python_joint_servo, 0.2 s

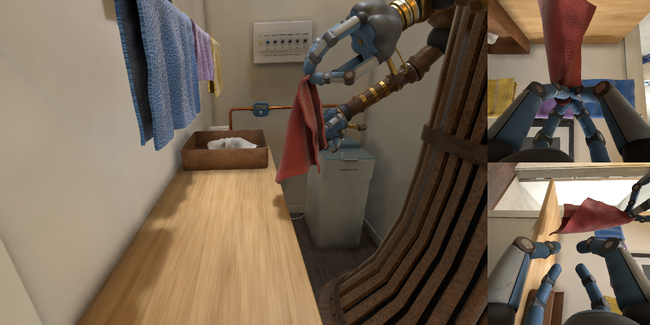R joints -17 -39 17 94 118 -61 -81, 328 -125 987, 58 81 -9, 61 -36 70, 46, tips 0 -33 179, 33 0 179, 0 33 179, -33 0 179. L joints -60 -35 -3 142 128 76 -165, 396 74 1185, 85 0 -53, -37 71 -60, 6, tips 0 14 175, 12 2 174, -3 -12 174, -14 -1 175. Torso joints 667. Base. Camera 534 632 1202, 3 -93 -36, -100 -2 -3
right.servo_j([-0.304, -0.682, 0.297, 1.637, 2.051, -1.057, -1.411])
right.gripper.move(0.046)
right.move_thumb(0.000, -0.033, 0.179)
right.move_index(0.033, 0.000, 0.179)
right.move_middle(0.000, 0.033, 0.179)
right.move_ring(-0.033, 0.000, 0.179)
left.servo_j([-1.042, -0.616, -0.056, 2.476, 2.228, 1.331, -2.873])
left.gripper.move(0.006)
left.move_thumb(0.000, 0.014, 0.175)
left.move_index(0.012, 0.002, 0.174)
left.move_middle(-0.003, -0.012, 0.174)
left.move_ring(-0.014, -0.001, 0.175)
torso.move(0.667)
base.move(0.000, 0.000, 0.000)

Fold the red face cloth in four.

right.servo_j([-0.304, -0.682, 0.296, 1.637, 2.051, -1.056, -1.410])
right.move_index(0.032, 0.000, 0.179)
left.servo_j([-1.042, -0.618, -0.054, 2.476, 2.229, 1.329, -2.873])
left.gripper.move(0.000)
left.move_thumb(0.000, 0.009, 0.173)
left.move_index(0.003, 0.000, 0.169)
left.move_middle(0.000, -0.003, 0.169)
left.move_ring(-0.003, 0.000, 0.169)
